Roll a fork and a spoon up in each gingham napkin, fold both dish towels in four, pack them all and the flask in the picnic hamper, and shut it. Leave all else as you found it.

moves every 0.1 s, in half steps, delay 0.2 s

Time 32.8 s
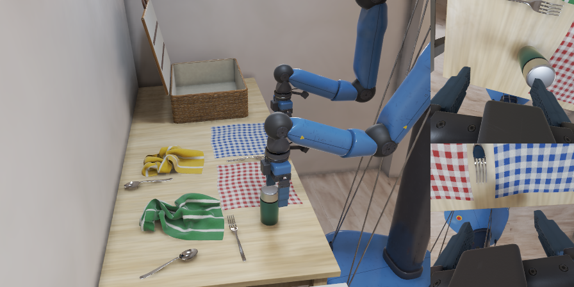C531 R555703610500600500479500598094e632665609 L532690485500600500479500598094e608655497

hold
B502501500
B506502500
B511504499
B516506498
B521509498
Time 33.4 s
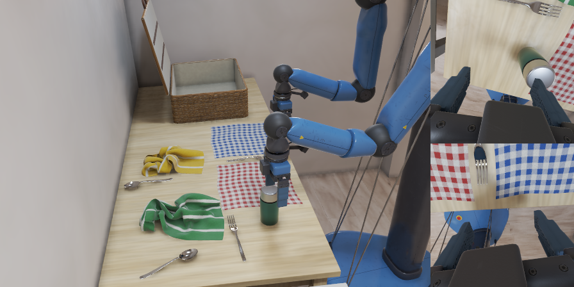C531 R554703609500600500479500598094e631665608 L531690484500600500479500598094e607655496

B526511498
B529512498
B532512498
B534513497
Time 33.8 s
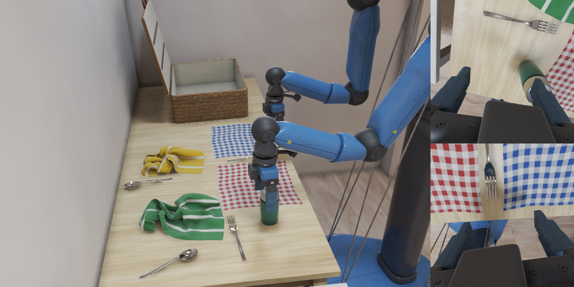C531 R545703603500600500480500598094e623665603 L521690478500600500480500598094e598655491

B535514497
B536514497
B536514497
B534514497
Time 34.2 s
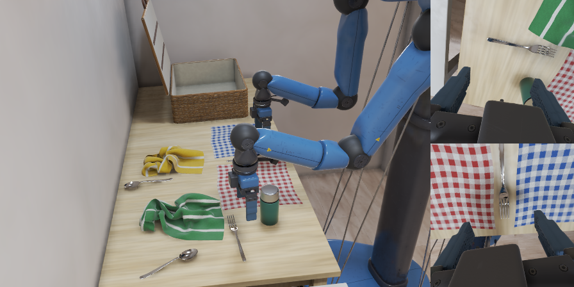C531 R530703594500600500481500598094e607665592 L505690470500600500481500598094e581655481

B531513497
B528511498
B525510498
B521508498
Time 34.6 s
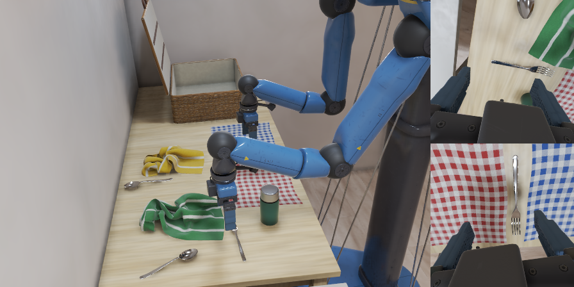C531 R518703587500600500482500598094e597665586 L493690463500600500482500598094e570654474

B516506499
B511504499
hold
hold
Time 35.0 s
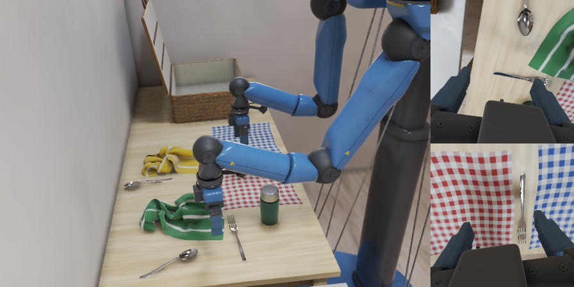C531 R511703583500600500482500598094e589665581 L485690459500600500482500598094e561654469

hold
hold
hold
hold
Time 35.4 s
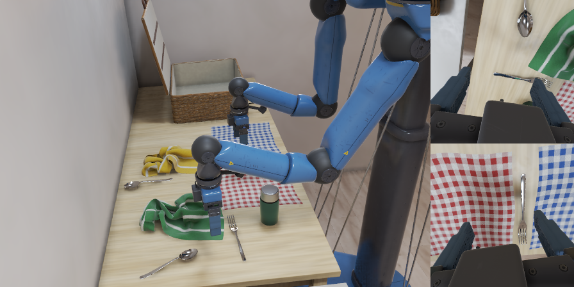C531 R511703583500600500482500598094e588665580 L485690459500600500482500598094e560654469

hold
hold
hold
hold
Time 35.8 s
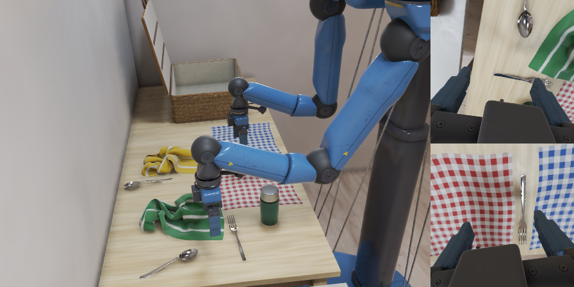C531 R510703583500600500482500598094e588665580 L484690459500600500482500598094e560655469

R500506500e500506500 L500506500e500506500
R500522500e500522500 L500522500e500522500
R500536500e500536500 L500536500e500536500
R500544500e500542500 L500544500e500542500
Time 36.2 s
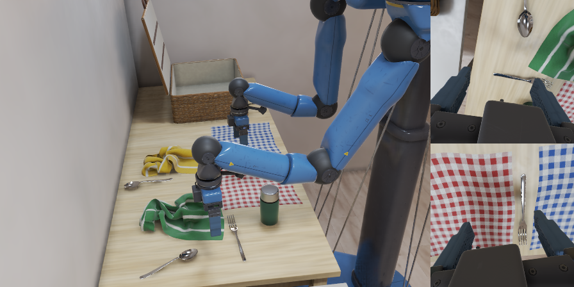C531 R511704583500600500482500598094e588666580 L484691459500600500482500598094e560655469

R500544500e500542500 L500542500e500542500
R500534500e500540500 L500534500e499540499
R500518500e497526500 L500518500e499526499
hold
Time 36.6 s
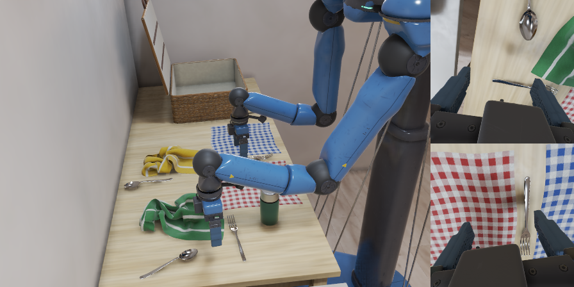C531 R510714583500600500482500598094e588674580 L484701459500600500482500598094e560664469

hold
hold
hold
R476496495498500504460 L490502501499498501460
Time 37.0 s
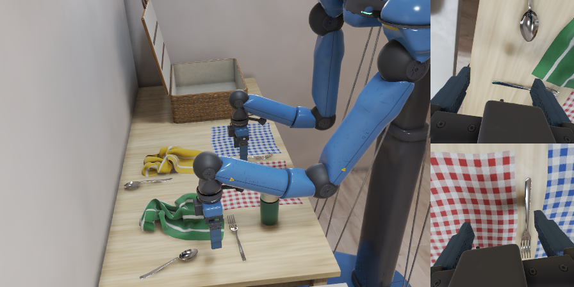C531 R510715583500600500482500598094e587678580 L484702459500600500482500598094e560667469

R445490488498498510460 L477504502500496503460
R417486481498498513460 L466508501498494504460
R399486479496498517500 L460512501498492507460
R392486477496498520460 L456514502498490507470
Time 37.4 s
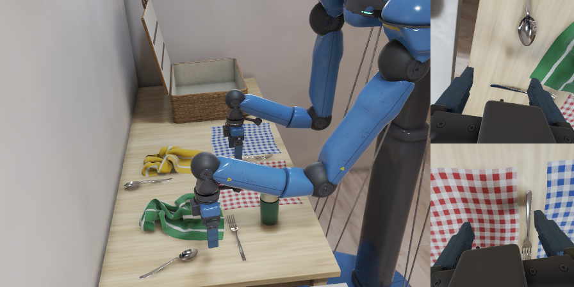C531 R502714581495600499481500598092e583678580 L481703459499600500480500598077e559666469

R392488477496498520470 L459514503498490507500
R392492477496498520500 L462514503498492507500
R393494476495496518500 L462516503498492507500
R393494476495496518500 L460518501498490507500
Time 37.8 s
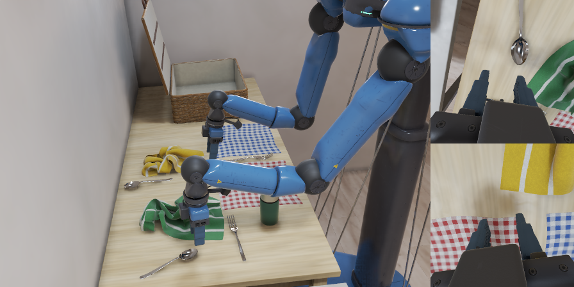C531 R479711576482598496480500598040e568676580 L472706460494600498473500596040e554663469

R395496477495498521500 L462518500498490507500
R396502479496498520500 L463520501498492507500
R398506477496498517500 L465522500500492506500
R398514477496498517500 L465524500498490504500
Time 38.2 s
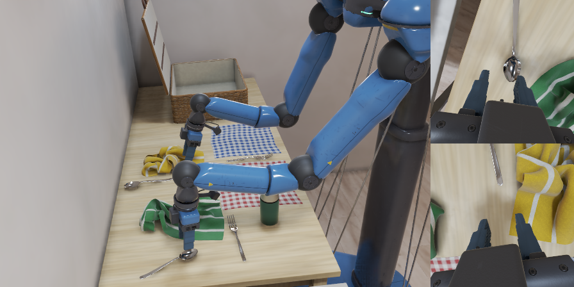C531 R455711571469595493478500597040e553672579 L463710460489599496466500594040e549660469

R400524478495496518500 L467526500497490506500
R407530479495496515500 L470528500497490506500
R417530484497498514500 L475526499498492504500
R435526486498498513500 L480520499500494503500
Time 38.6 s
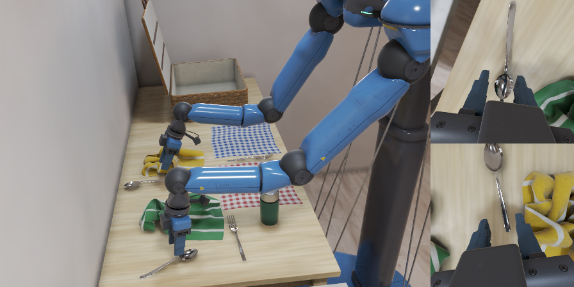C531 R433715566458590489475500597040e539666578 L455716460486599494460500591040e544656470

R454522491498498510500 L486516499500496503500
R476512495
R494502500
L500498500
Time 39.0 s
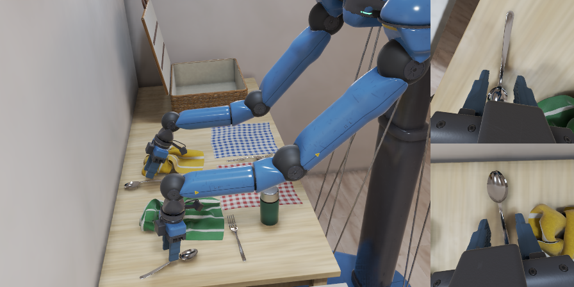C531 R419721563452587487474500597040e526657576 L451721460485599492456500590040e539651470

hold
hold
R497510500 L500510500500498500500
R494520497 L499520499
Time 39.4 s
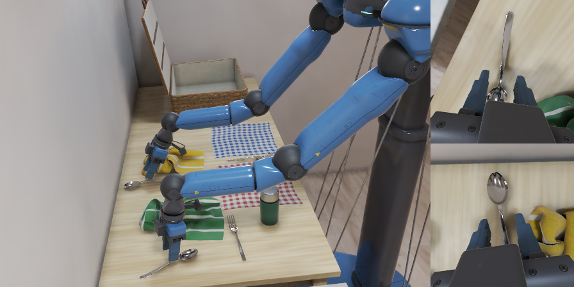C531 R419720563452586487474500597040e527657576 L451721460485599492456500590040e539651470

R490528495 L496530498
R489534494 L496536498
R490528495 L497532500
R494520497 L499520499
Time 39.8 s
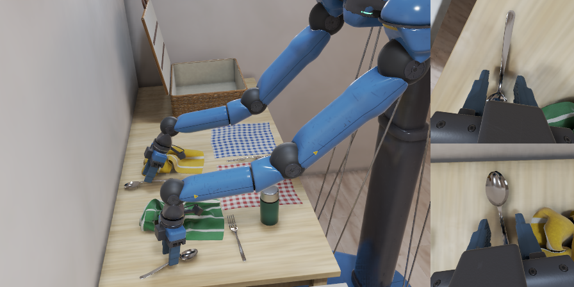C531 R418725563452587487474500597040e524655576 L451726459485599492455500589040e537650470

L500510500
R501500499500502500500
hold
hold
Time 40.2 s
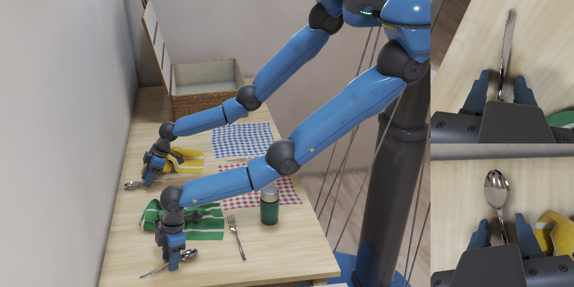C531 R416729562452587487474500597040e520651576 L450730459485599492455500589040e535647469

R500500500500500500493 L501500499500500500493
hold
hold
L501498501
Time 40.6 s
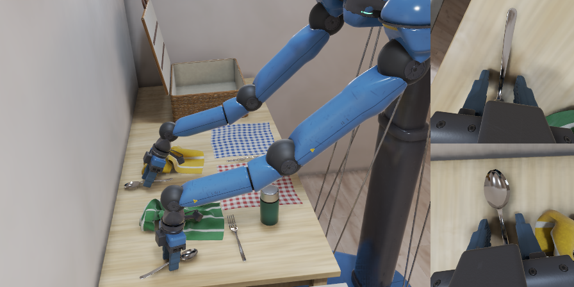C531 R417729562452587487475500597040e520652575 L450730459485599492455500589040e535647469

L501498501500500500493
R501498501500500500493
L500498500500500500493
R500500500500500500493
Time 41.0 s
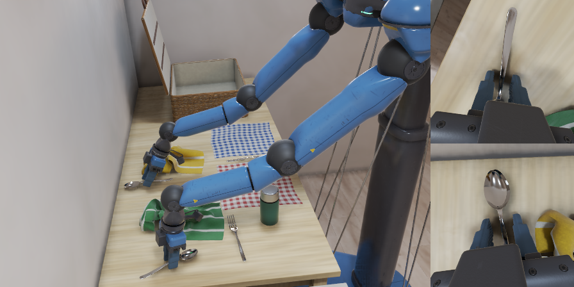C531 R416729562452587487475500597026e520652575 L450730459485599492455500589026e535647469

L500500500500500500493
R500498500500500500493
L500500500500500500495
R500500500500500500495
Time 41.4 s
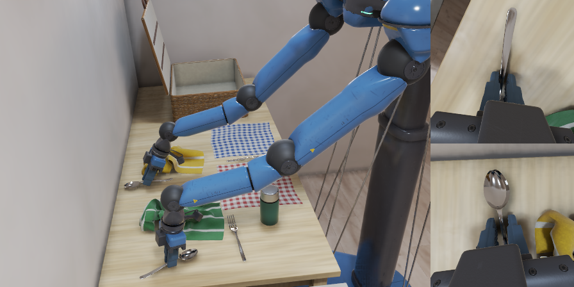C531 R416729562452587487475500597013e520651575 L450730459485599492455500589012e535647469

L500498500500500500497
R500500500500500500497
hold
hold
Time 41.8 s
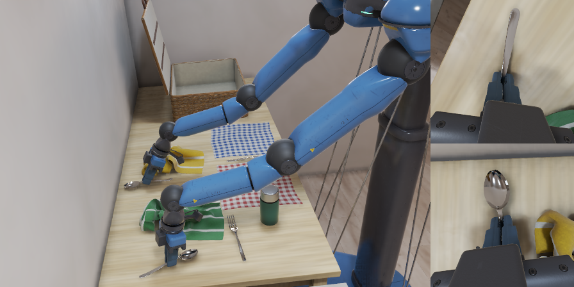C531 R416729562452587487475500597007e520651575 L450730459485599492455500589006e535647469

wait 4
R503480500 L501480501
R507460502500498500500 L504460502
R511442503 L508444503499502501500
R520434506500496500500 L515438508499508501500
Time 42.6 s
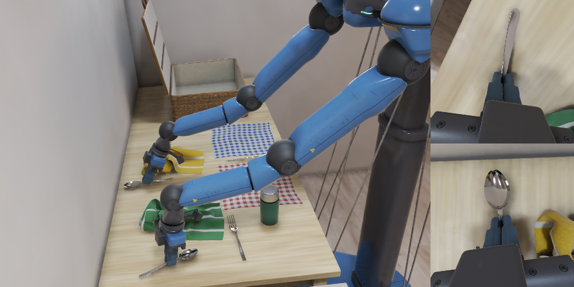C531 R417728562452587487475500597006e521652575 L450728459485599492455500589006e536648469

R528434510500490500500 L519442515500516500500
R536440513500484500500 L525448521500524500500
R543446520500482500500 L530454527500528500500
R549454523500484500500 L534462531500528500500
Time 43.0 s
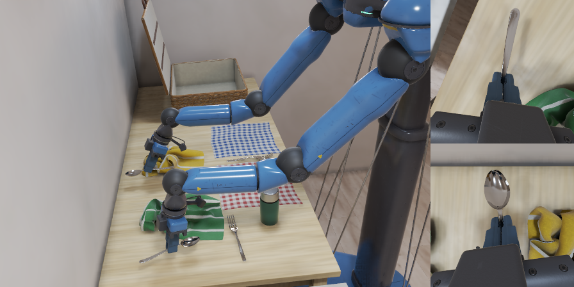C531 R421714563452587485470500596006e528659577 L453716461483598493461500592006e542654470

R544466522500488500500 L531474528501522499500
R532478517500490500500 L525486521500514497500
R517490509 L512494510
L503498503500502500500
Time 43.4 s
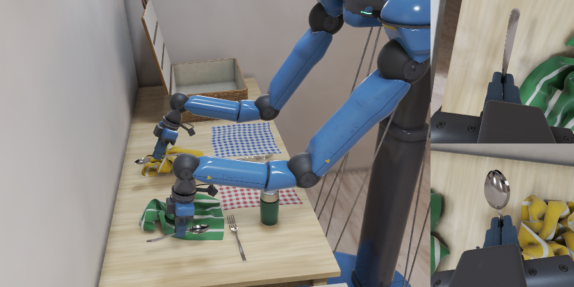C531 R430704568454587480460500592006e537665580 L460707467482598496479500598006e549660472

hold
hold
hold
B496496498
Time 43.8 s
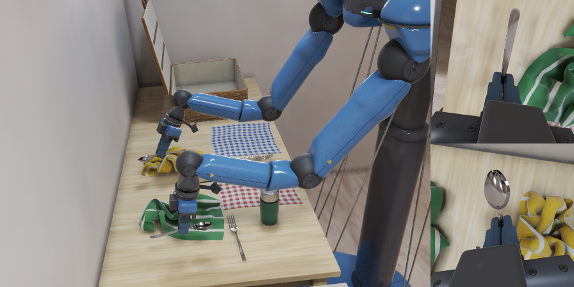C531 R432703569455587479458500591006e538665581 L461707468483598497482500598006e551661473

B488490496
B479483493
B472477491
B466473489
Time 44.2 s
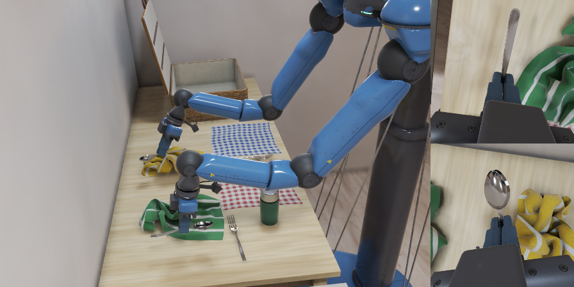C531 R434703571455587480458499591006e540665583 L462707471483598497483500599006e552661475

B462470487
B461469486
B462469487
B465471488
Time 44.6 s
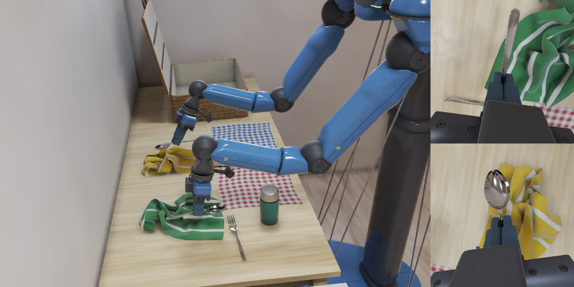C531 R448703592454587481461500592006e554665600 L473707491482598497486500599006e562661491

B470475490
B476481492
B483487494
B492493497
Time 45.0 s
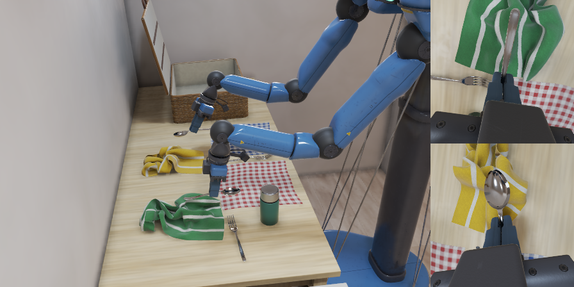C531 R464703614453586482465500594006e570665617 L485706511482598498490500599006e574661508

hold
hold
hold
hold
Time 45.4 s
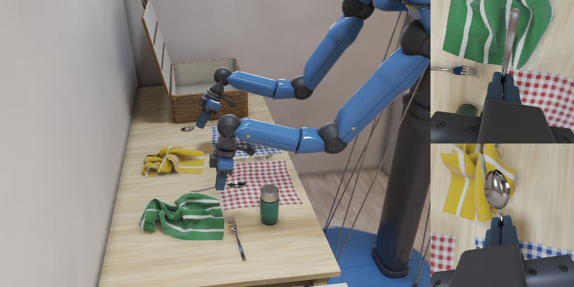C531 R469703619453587483466500594006e575665622 L489707517482598498491500600006e578661513

hold
hold
hold
hold
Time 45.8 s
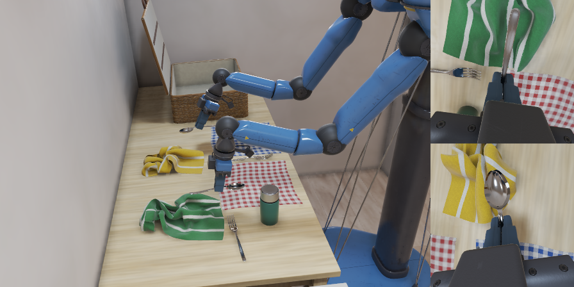C531 R468703619453587483466500594006e575665622 L488707517482598498491500600006e578661513

R507502502500494500500 L505500509500508500500
R520502506500488500500 L515500522500518500500
R532502514500482500500 L523500533500526500500
R539502516500476500500 L527500541500532500500
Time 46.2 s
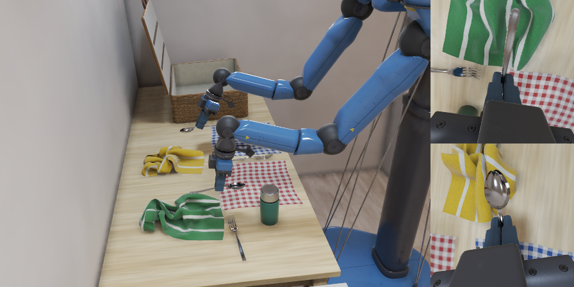C531 R469703619453587482464500593006e575666622 L489707517482598499493500600006e578661513

R542504516500476500500 L529502544500536500500
R540506514500476500500 L529504541500536500500
R540510514500474500500 L528504537500536500500
R538508514500474500500 L531506537501536499500
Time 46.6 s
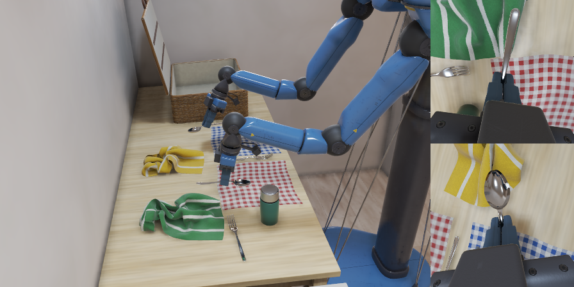C531 R477704622457587475449500586006e580668624 L494707526482598503517500599006e583664516

R542510513499476499500 L531506537501536499500
R543510515500476500500 L533506535499536499500
R542510513500476500500 L531506534500536500500
R542510513500474500500 L531508531500536500500
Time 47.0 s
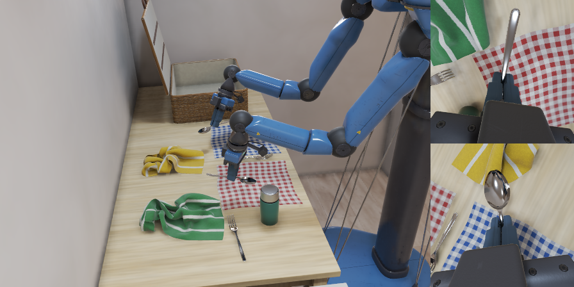C531 R486706625463587467434500575006e584670626 L501709534484598508543500590006e588667517

R542510513500474500500 L533508527500536500500
R542512513499474499500 L534508525501534499500
R543514512500472500500 L534510525501534499500
R543514512500470500500 L534510525500536500500
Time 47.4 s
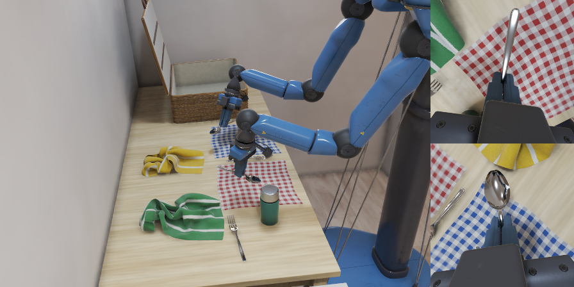C531 R495709628469586460420499561006e588671628 L508710541487598511567500575006e592669518

R543514512500470500500 L534512523500536500500
R543516512500470500500 L534514523500536500500
R543518512501470499500 L534516523500536500500
R545518510501470499500 L536518521500534500500
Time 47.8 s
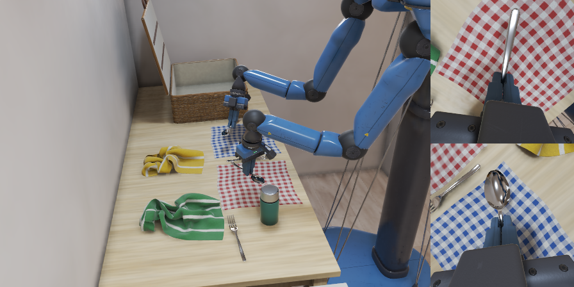C531 R504712631479586454409499541006e591672629 L515713546491598515584500554006e597671519

R546520512499470499500 L536520518500534500500
R545520513499470499500 L536522518500536500500
R541520512500472500500 L533520516500534500500
R536518510500476500500 L531518513501528499500
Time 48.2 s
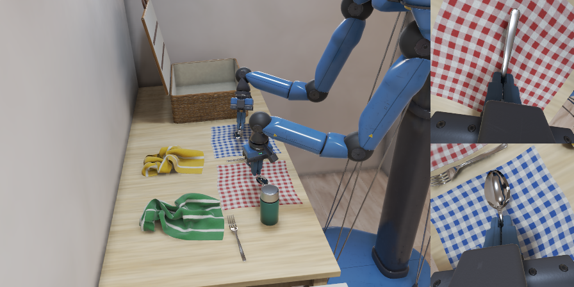C531 R514716634490587451402500519006e593673630 L523717551495598517596500529006e602673519

R531514507501480499500 L525514510501522499500
R522510504501486499500 L518510505500518500500
R513506502500492500500 L510504502
hold
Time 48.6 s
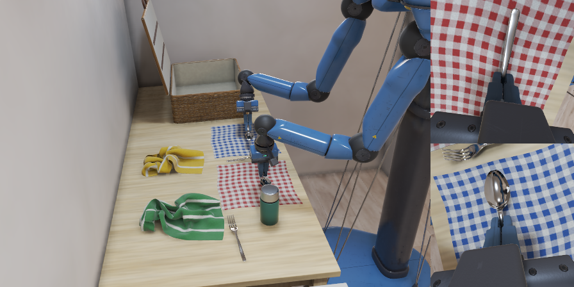C531 R522720636500587450400500500006e594673630 L530721554499598518600500507006e606674518

hold
hold
R500512500 L500514500
R501528501 L501530501
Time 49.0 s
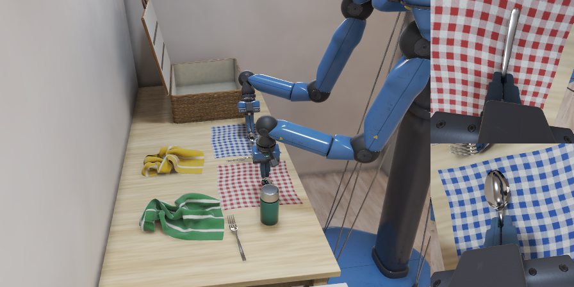C531 R524721636502587450400500497006e595673630 L531722554500598518600500503006e606674518

R501534501500502500500 L501536501499502499500
R501530501 L501530501
R501518501 L501518501
hold
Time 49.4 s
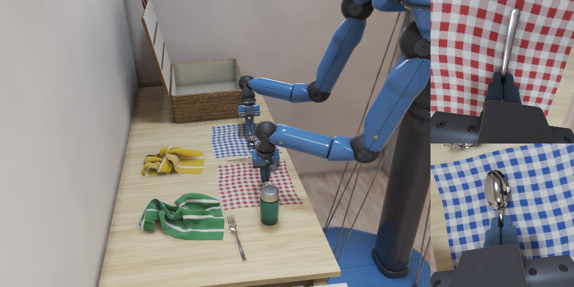C531 R524727636501587450400500498006e595673630 L531728555500599517600499503006e606674518

hold
L500498500
hold
hold
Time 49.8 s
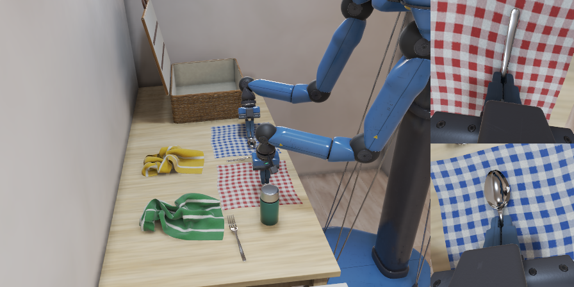C531 R524728637501587450400500498006e595673630 L531730555500599517600499502006e607674518

R501500499500500500520 L500500500500500500520
hold
hold
L500498500
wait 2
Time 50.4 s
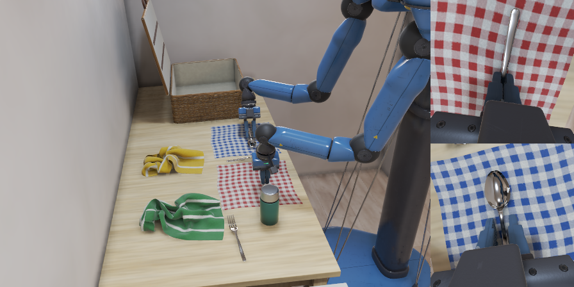C531 R524729636501587450400500498026e595673630 L531730555500599517600499502006e607674518

hold
hold
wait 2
R498470507 L500470497500500503500
R495444513 L499442493
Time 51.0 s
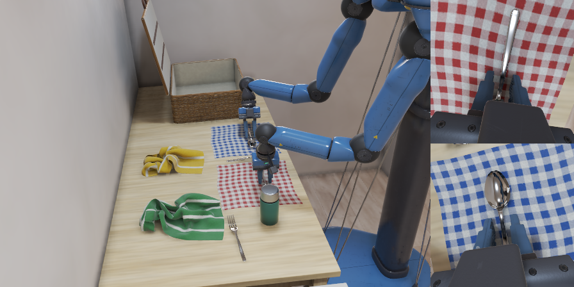C531 R524728636501587450400500498026e595673630 L531729555500599517600499502026e607674518

R495442510504508499500 L495440486499498501500
R499454501507520496500 L485450478497496500500
R499468490510528496500 L469458469496496498500
R497476481513532496500 L452466463496496498500
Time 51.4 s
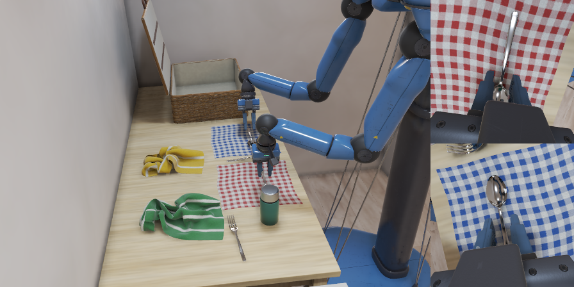C531 R523718638499588452400501502026e595673631 L530719553498599516600501503026e606674518

R497482473513534496500 L440474455494494500500
R498486469513534496500 L433480451493494498500
R500490465514534495500 L431482449493496498500
R499492463514534495500 L434484446494494500500
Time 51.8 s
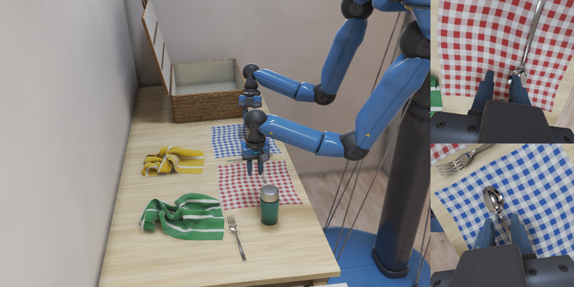C531 R523713634491592462404502527026e600675627 L519712544499599513600500507026e598671518

R499494463513534496500 L446490447493494501500
R499496463513536496500 L457494447493496501500
R500498465510536493500 L470496446496496501500
R499502466509536492500 L480498445496496501500
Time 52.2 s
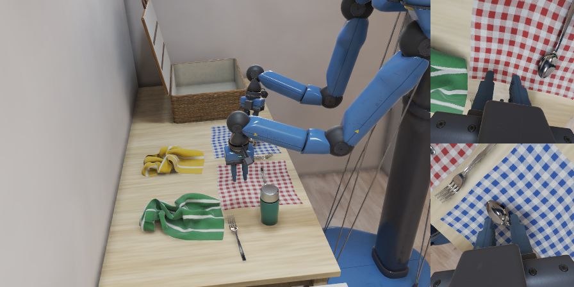C531 R523712626486596476415501552026e605676622 L506709532499600508599500511026e585666517

R497502465507536490500 L487500441494496500500
R496502463505534490500 L490502439496496498500
R495502462506534492500 L493504433497496500500
R495504459507536490500 L497504429496496501500
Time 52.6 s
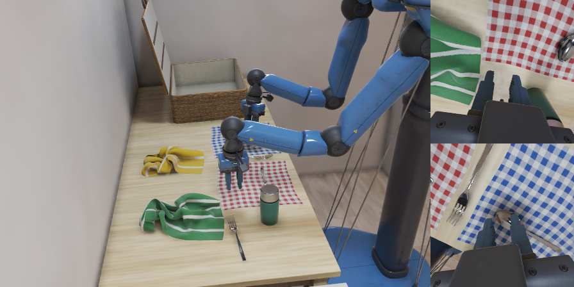C531 R522712618487598486432502574026e606677619 L501709519499600505599500514026e581663513

R495504459506536489500 L499504428496496501500
R496504460505536490500 L500504426496496498500
R496506460506536492500 L500506426496496498500
R497508462507536490500 L502510428
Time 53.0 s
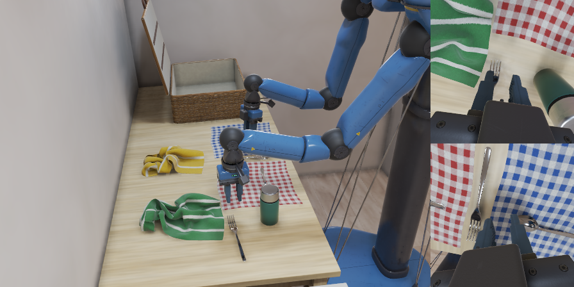C531 R521713609492599494455502589026e603676617 L500710504499600502599501517026e580663508

R497516465503532492500 L504520434497498500500
R498524469502528493500 L505534441
R498528474500524494500 L505538452
R499524482500518497500 L504534466
